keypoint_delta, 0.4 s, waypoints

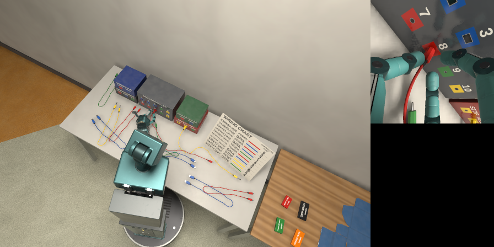R -129 1580 910, 43 37 82, 85 -46 -24, 24, tips 0 -20 152, 18 10 153, -18 10 152. Base. Camera 2449, 7 88 47, 100 -8 0

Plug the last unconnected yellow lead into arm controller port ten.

R492460483487531486498530490t500500500i500500500m500501500 B500500500
